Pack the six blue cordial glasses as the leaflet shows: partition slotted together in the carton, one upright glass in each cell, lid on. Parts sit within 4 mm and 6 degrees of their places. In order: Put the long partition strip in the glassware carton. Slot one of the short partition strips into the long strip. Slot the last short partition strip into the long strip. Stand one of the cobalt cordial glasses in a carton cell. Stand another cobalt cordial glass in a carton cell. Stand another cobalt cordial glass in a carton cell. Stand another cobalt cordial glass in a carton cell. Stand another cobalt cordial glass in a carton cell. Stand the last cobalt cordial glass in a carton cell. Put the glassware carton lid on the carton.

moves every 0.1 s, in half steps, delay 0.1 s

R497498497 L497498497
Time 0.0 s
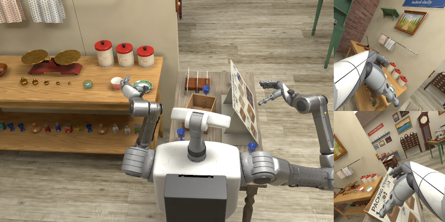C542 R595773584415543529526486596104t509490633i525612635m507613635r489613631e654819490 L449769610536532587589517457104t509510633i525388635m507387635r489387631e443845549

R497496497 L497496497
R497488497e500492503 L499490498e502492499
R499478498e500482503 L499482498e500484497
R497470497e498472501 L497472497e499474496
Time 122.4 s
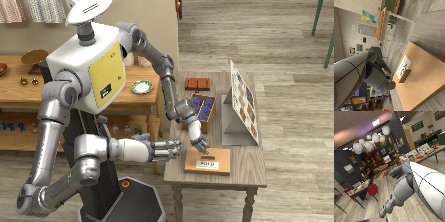C542 R482706450559543568579487440104t509490633i525612635m507613635r489613631e373751430 L529835553564575483520506598013t515470634i517428635m506453580r489457572e476783666

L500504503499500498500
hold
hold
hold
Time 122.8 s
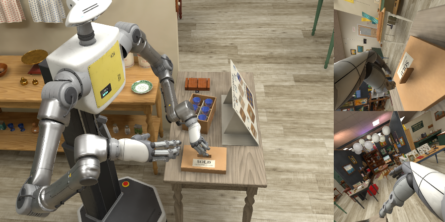C542 R482706450559543568579487440104t509490633i525612635m507613635r489613631e373751430 L529836552564574482520506598013t515470634i517428635m506453580r489457572e475783666

hold
hold
L488498511
L474498522500502500500
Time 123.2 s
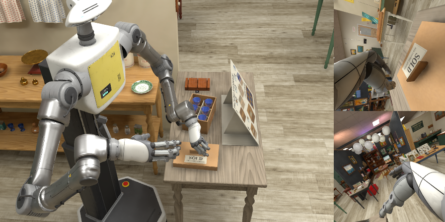C542 R482706450559543568579487440104t509490633i525612635m507613635r489613631e373752430 L528836553564574482520506598013t515470634i517428635m506453580r489457572e475783667

L454498538
L442498549499504498500
L446498542
L463500530
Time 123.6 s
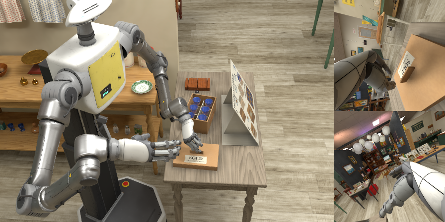C542 R482706450559543568579486440104t509490633i525612635m507613635r489613631e373752430 L518835561564574480522507597013t515470634i517428635m506453580r489457572e466781675

L483502514
L495500507
hold
hold
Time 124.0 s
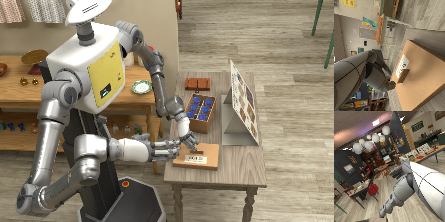C542 R482706450559543568579487440104t509490633i525612635m507613635r489613631e373752430 L516836563564574480522506597013t515470634i517428635m506453580r489457572e463781677

L498512501
L496526501t500499500
L496536501501502502500t501496500i500503500
L498536501
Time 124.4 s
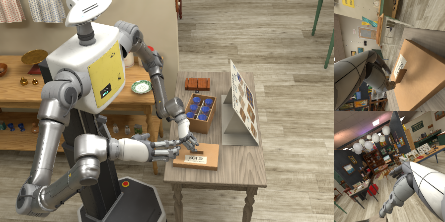C542 R482706450559543568579486440104t509490633i525612635m507613635r489613631e373751430 L515840562564574480523506597012t515469634i517429635m506453580r489457572e462783675

L500532503i500503500
L500526503t501497500i500504500
L497514503
Lt500497500i500504500
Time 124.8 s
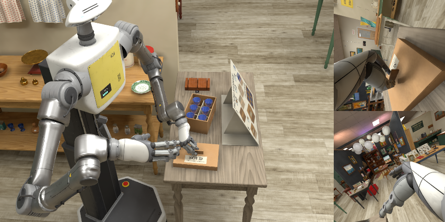C542 R482706450559543568579487440104t509490633i525612635m507613635r489613631e373751430 L516846563564575480523506597005t516465634i517433635m506453580r489457572e460784673

Li500504500
Lt500498500i500504500
Lt500497500i500504500
Li500504500
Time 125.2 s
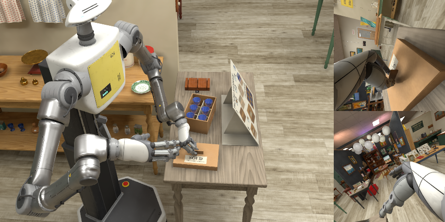C542 R482706450559543568579487440104t509490633i525612635m507613635r489613631e373752430 L515846563564575480523506597001t516462634i517438635m506453580r489457572e460784673

Lt500497500i500504500
Lt500497500i500505500
Li500502500
Lt500494498i501508497m500500499r500500499
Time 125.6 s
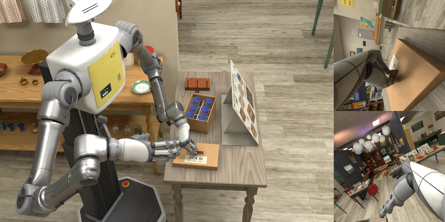C542 R482706450559543568579487440104t509490633i525612635m507613635r489613631e373752430 L515846563564575480523506597000t517460634i517441636m506453580r489457571e460784673

Lt502478491i504523489m500500497r500500497
Lt505464481i508536478m500500496r500500497
Lt505461478i508538475r500500497
Lt505462478i507538475m500500497r500500497
Lt505462479m500500497r500500497
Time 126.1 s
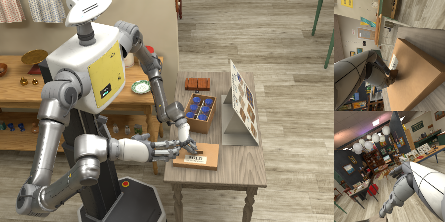C542 R482706450559543568579487440104t509490633i525612635m507613635r489613631e373752430 L515846563564575480523506597000t517458633i518443635m506453576r489457567e460784673

L498496501t505462479m500500497r500500497
L500484503t505462479m500500497r500499497
L500464503500498500500t505462479m500500497r500499497
L494436508500496500500t505462479m500500497r500499497
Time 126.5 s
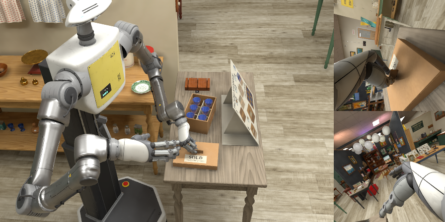C542 R482706450559543568579487440104t509490633i525612635m507613635r489613631e373752430 L516842563564575480523506597000t517458633i518443635m507453572r489456563e461783675

L485414516499492498500t505462479m501500497
L472406532499484498500t505462479r500499498
L461410547500476500500t505462479m500499498
L456426559500468500500t505462479r500498499
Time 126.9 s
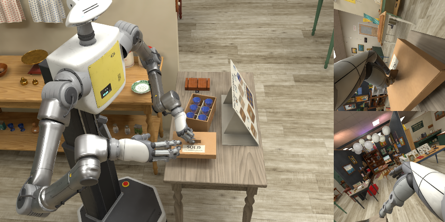C542 R482706450559543568579487440104t509490633i525612635m507613635r489613631e373752430 L511824569565575487513507599000t517458633i518443635m507453569r489455561e456779682

L457442567500464500500t505462479m500499499
L464460569500460500500t505462479m500499499
L471472568502460499500t505462479
L480482568500460497500t505462479
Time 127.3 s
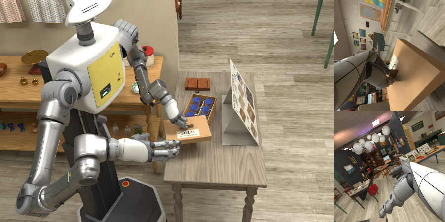C542 R482706450559543568579486440104t509490633i525612635m507613635r489613631e373752430 L503815583566575504487507599000t517458633i518443635m507451568r489453560e434778685

L486488568500460497500t505462479
L491494569502458499500t505462479
L498498568502458499500t505462479
L506502567502460499500t505462479
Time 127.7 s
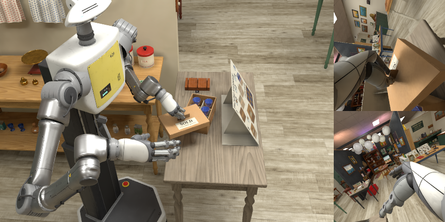C542 R482706450559543568579487440104t509490633i525612635m507613635r489613631e373752430 L501813597562575522460507591000t517458633i518443635m507451568r489453560e414777681

L511504565502460499500t505462479e447506470
L518506566502460499500t505462479e460510466
L525508565502460499500t505462479
L533510565500460500500t505462479
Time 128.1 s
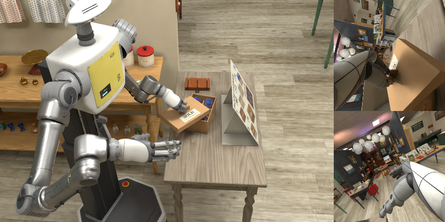C542 R482706450559543568579487440104t509490633i525612635m507613635r489613631e373752430 L505814611554575538436507577000t517458633i518443635m507451568r489453560e405779675

L540510564500458500500t505462479
L547510563502460499500t505462479
L553512560503460500500t505462479
L561514558501462502500t505462479e542540457
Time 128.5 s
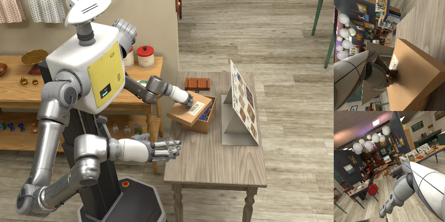C542 R482706450559543568579487440104t509490633i525612635m507613635r489613631e373752430 L514816624541575552417507556000t517458633i518443635m507451568r489453560e406785666

L563512551500464500500t505462479e552538462
L553508539502472499500t505462479
L535506525502482499500t505462479
L518504514t505462479
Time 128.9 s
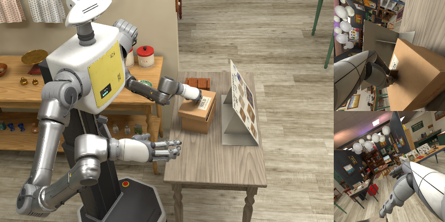C542 R482706450559543568579487440104t509490633i525612635m507613635r489613631e373752430 L524818632530575559408506539000t517458633i518443635m507451568r489453560e415791661

Lt505462479
Lt505462479
Lt505462479
Lt505462479
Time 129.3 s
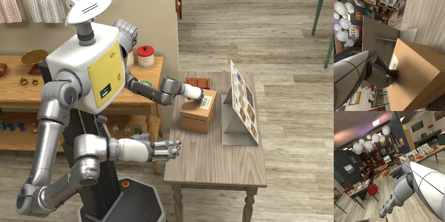C542 R482706450559543568579486440104t509490633i525612635m507613635r489613631e373752430 L525818632530575559408507538000t517458633i518443635m507451568r489453560e416791660

Lt505462479
L500500503t505462479
L500500503t505462479
Lt505462479
Lt505462479
Lt505462479
Lt506462479
L500502503t506462479i508538476
L503508503497500497500t506462479
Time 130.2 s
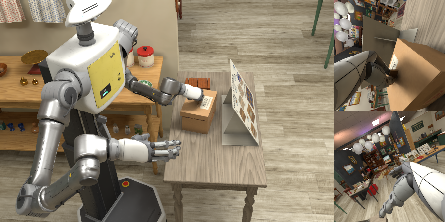C542 R482706450559543568579487440104t509490633i525612635m507613635r489613631e373752430 L525819632530575559408507538000t517458633i518443635m507451568r489453560e416791660

L503512503499500496500t506462479
L501514504t506462479
L500514503t506462479
L498514501t506462479
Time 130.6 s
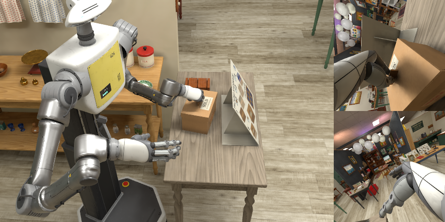C542 R482706450559543568579487440104t509490633i525612635m507613635r489613631e373752430 L526821633531574559408508538000t517458633i518443635m507451568r489453560e415791660

L498514501t506462479
L498516504t506462479
L498516504t506462479
L500516503t506462479
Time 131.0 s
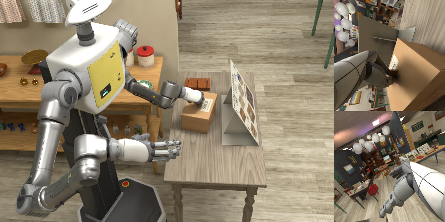C542 R482706450559543568579487440104t509490633i525612635m507613635r489613631e373752430 L526825633531574559408508538000t517458633i518443635m507451568r489453560e414791659

L498518501t506462479
L498518501t506462479
L498512501t506462479
Lt506462479
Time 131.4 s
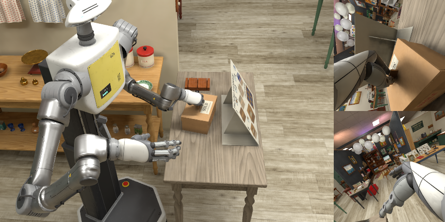C542 R482706450559543568579487440104t509490633i525612635m507613635r489613631e373752430 L526828632531574559408508538000t517458633i518443635m507451568r489453560e414791658

Lt506462479
Lt506462479
Lt506462479
L498502504t503480491i504521490
Lt500499500i500501500
Lt500501500i500499500
hold
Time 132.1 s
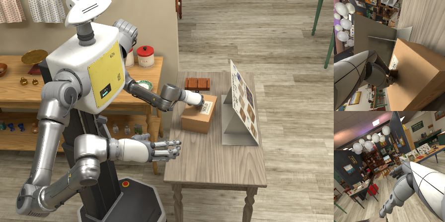C542 R482706450559543568579487440104t509490633i525612635m507613635r489613631e373752430 L525828632531574559408509538000t517459634i518441636m507451568r489453560e414791658

L501492504t500500499i500500499
L500476503t500501500
L503454497t500503500i500497500
L509434489t499507500i499491500m500499503r500502504
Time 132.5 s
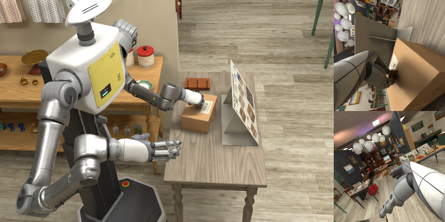C542 R482706450559543568579487440104t509490633i525612635m507613635r489613631e373752430 L526825633531574559408508538000t517461633i518440635m507451568r489453560e414791659

L526424472t498511500i498488500m500502507r500501505e553518488
L542426450t498511500i499488500m500504507r500501506e582530466
L555436433t498511500i499489500m500501507r500501506e599538443
L562444425t498510500i500489500r500501505e605536429
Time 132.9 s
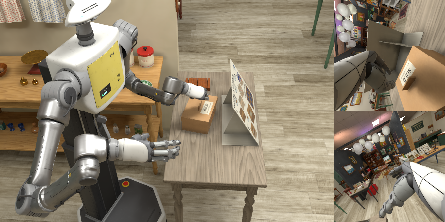C542 R482706450559543568579486440104t509490633i525612635m507613635r489613631e373752430 L532811625531575559408509538016t515473634i516427635m507454575r489455566e429797652

L563450423t498511500i500489500m500499504r500502504e607528425
L562454425t498510500i500489500r500501502e601518424
L552462435i500493500e585510433
L537474454m500500501e561502452
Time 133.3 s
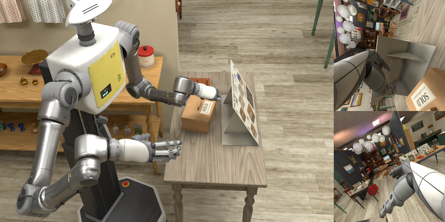C542 R482706450559543568579487440104t509490633i525612635m507613635r489613631e373751430 L545801609531574559408508538036t513485634i516413635m507453579r489457571e449801638

L521486476
L509492492
hold
hold
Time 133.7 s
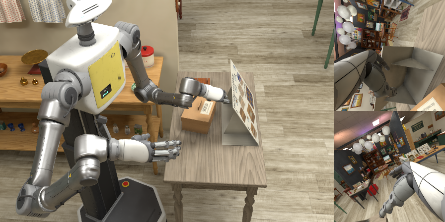C542 R482706450559543568579486440104t509490633i525612635m507613635r489613631e373751430 L549798603531574559408508538039t512487634i516411635m507453580r489457571e453801634

hold
hold
hold
hold
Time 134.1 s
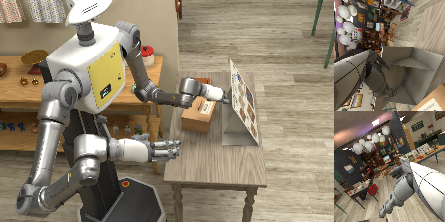C542 R482706450559543568579487440104t509490633i525612635m507613635r489613631e373752430 L549798603531574559408508538039t512487634i516411635m507453580r489457571e453801634

hold
hold
hold
hold
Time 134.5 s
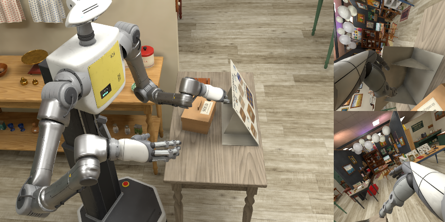C542 R482706450559543568579487440104t509490633i525612635m507613635r489613631e373752430 L549798604531574559408508538039t512487634i516411635m507453580r489457571e453801634

done
